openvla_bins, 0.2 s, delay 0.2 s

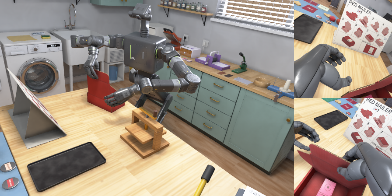R -309 -131 1338, 28 90 34, -46 44 -77, 0, tips 16 39 124, 21 53 126, 4 52 125, -13 50 122, -28 51 110. L -217 -9 1259, -76 16 63, 53 -41 74, 43, tips 15 -18 124, 21 -76 126, 4 -76 126, -12 -77 122, -27 -79 109. Base. Camera 1522, 10 -88 -46

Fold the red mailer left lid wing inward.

131 129 134 121 124 130 0 128 128 128 128 128 128 128 128 128 128 129 128 128 128 128 128 128 128 128 128 128 115 128 128 128 128 128 128 128 128 128 128 128 128 128 128 128 128 128 128
